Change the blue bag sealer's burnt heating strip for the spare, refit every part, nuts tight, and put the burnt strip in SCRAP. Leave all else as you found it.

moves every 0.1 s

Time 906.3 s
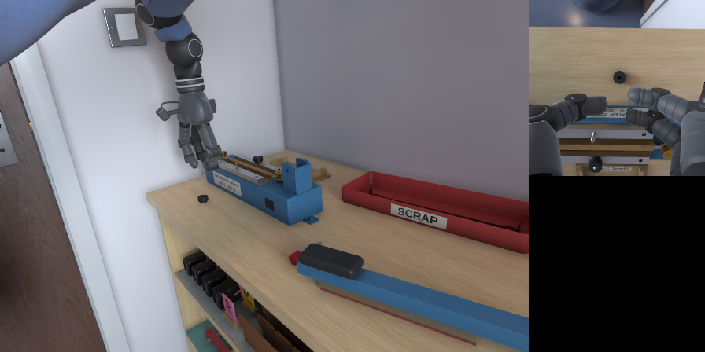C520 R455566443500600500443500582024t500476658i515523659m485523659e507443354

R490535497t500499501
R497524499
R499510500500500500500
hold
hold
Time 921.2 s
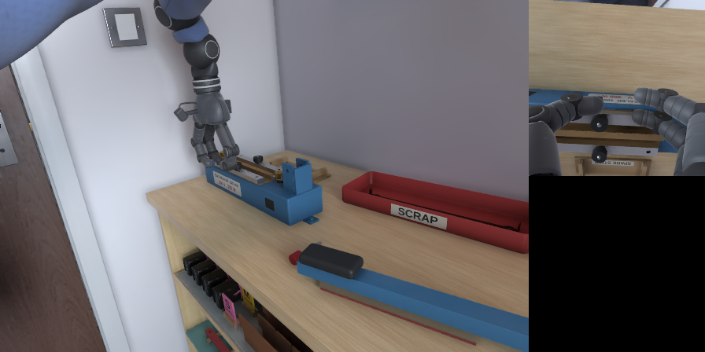C520 R466564445500600500441500581035t500472657i515530660m485531660e509443351

R549497512e508506494
R521499516t500496501e500506507
R487500508e495502510
R477498501
R480498498
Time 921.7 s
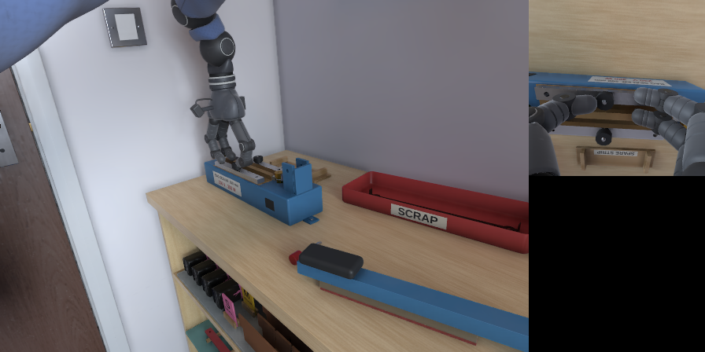C520 R472564449500600500441500581045t500463659i515530660m485531660e510444352

R481500503t500505499
R484501508t500507499
R490500508t500510498
Rt500514496
Rt500517495
Rt500519494
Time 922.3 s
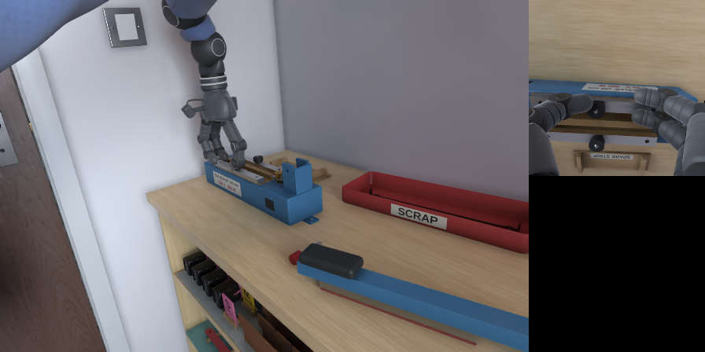C520 R468564450501600499442501581050t500458662i515530660m485531660e508444354

R495500503t500521493
R496500497t500522492
R497500490t500523491
R497499482t500517492
R501499479500496500500t500497501e508497483
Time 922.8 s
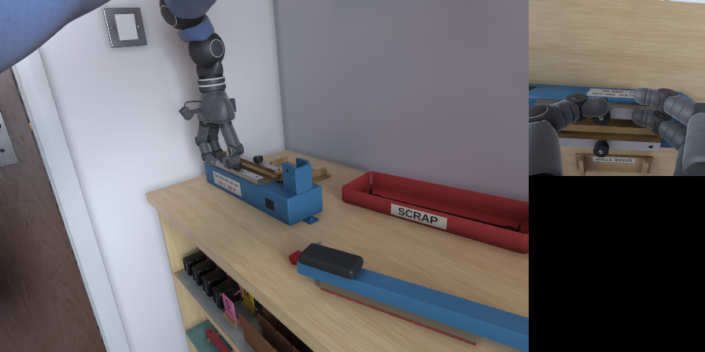C520 R467564445500600500441500581028t500480653i515530660m485531660e511444350

R510499489500484500500t500489505e503494488
R516499502500472500500t500488505e498494496
R516499511500468500500t500493503e495495503
R513500512499472500500t500504501i500495500m500495500e494496506
R506501507500485500500
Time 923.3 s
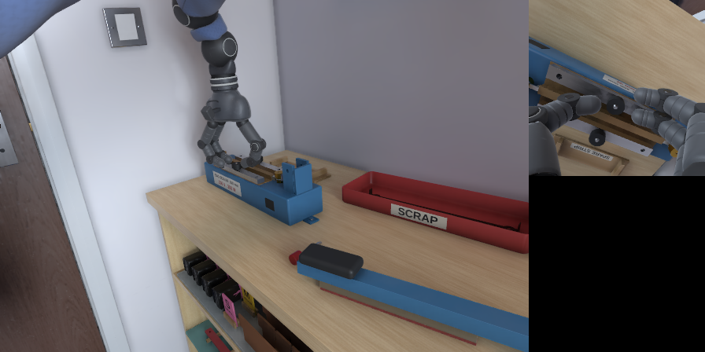C520 R475565446500600500412500547037t500470658i515529660m485530660e509440348

R501502502m500495500
Rt500503500i500495500m500495500
R499499500500500500500i500495500m500495500
Rm500495500
Rt500502500i500495500m500495500
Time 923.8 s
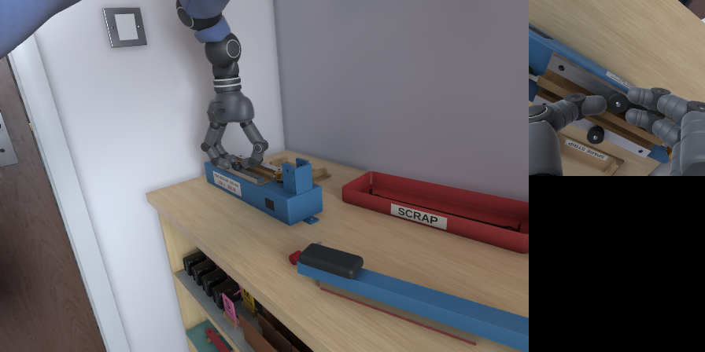C520 R475565446499600500410500544023t500476659i515522660m485522660e510441348

Rt500503500i500495500m500495500
Rt500504500m500495500
Rt500504500i500495500m500495500
Rt500501500i500495500m500495500
Rt500499500i500501500m500495500
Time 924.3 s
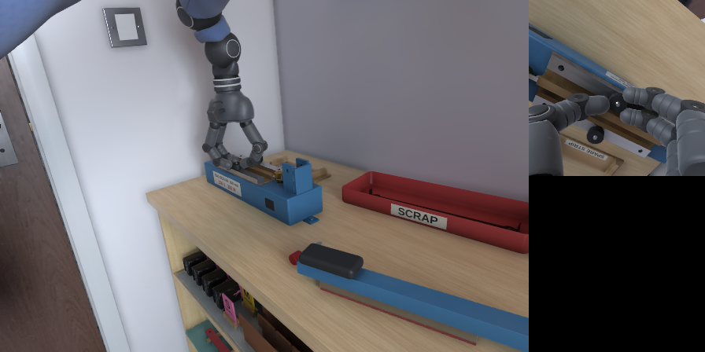C520 R475565446499600500410500544014t500478659i515516661m485514661e510441348

Rt500505497i500496498m500496498
Rt500513492i500490494m500492494
Rt500515492i500488494m500490494
Ri500488494m500489494
R499499500500506499500t500515492i500486493m500488493
R498499500500523499500t500517490i500484491m500486491
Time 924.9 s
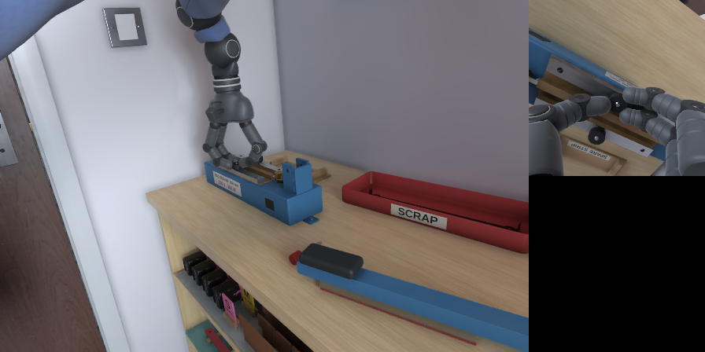C520 R475565446500600500414500551012t500481658i515516660m485515660e510441348

R498499500500539500500t500515491i500486492m500487492e508513501
R499499500500546500500t500514492i500488493m500487492
R499499500499542500500t500516491i500487492m500485491
R499499500499524500500t500517490i500485491m500483490
R499499501500508499500
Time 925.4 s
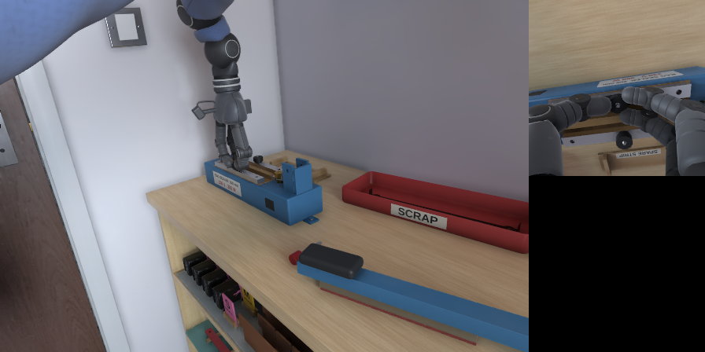C520 R475565446499600500459500591011t500482657i515515660m485514660e514448348

hold
hold
R499499501500515500500e502504501
R499499501500527500500
R499499501500520500500
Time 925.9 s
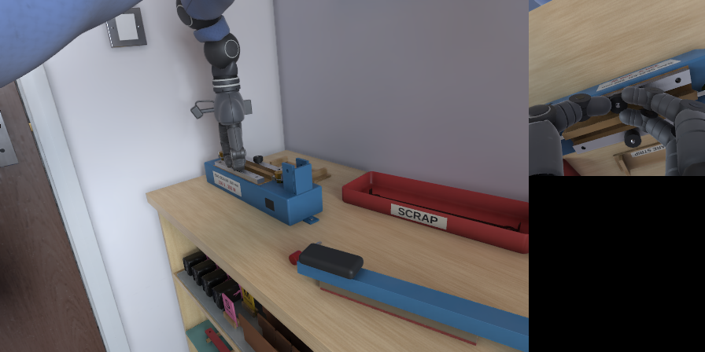C520 R475565446499600499482500598011t500481657i515515660m485514660e515449349

R499499501500508499500
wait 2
Rt500513493i500489493m500487492
Rt500505498i500496498m500495498
Rt500499500i500501500m500501500
Rt500498500i500502500m500502500
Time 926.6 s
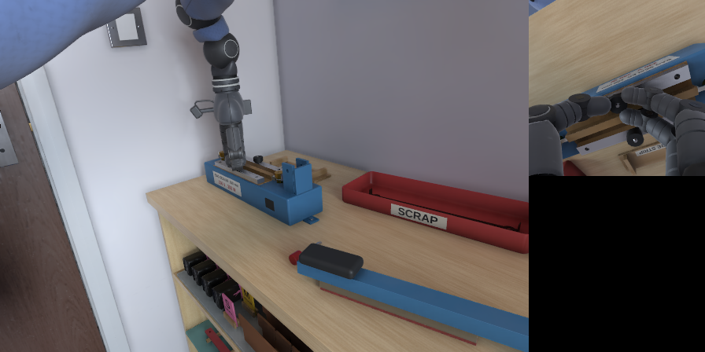C520 R475565446500600499485501599012t500481658i515515660m485515661e515449349

Rt500497500i500504500m500503500
Rt500496500i500505500m500504500
Rt500493500i500509500m500508499
hold
Rt500498501i500504500
